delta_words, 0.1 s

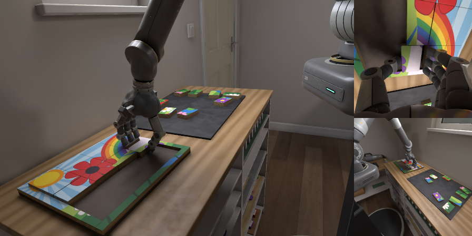R -143 338 700, -18 98 10, -85 -21 49, 59, tips 0 -42 176, 30 40 178, 0 40 178, -30 40 178. Base. Camera 385, -3 36 93, 100 8 0

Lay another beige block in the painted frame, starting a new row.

R left 10 away 6 tipaway 0 open 1t500500500i500501500m500500500r500500500 B500500500
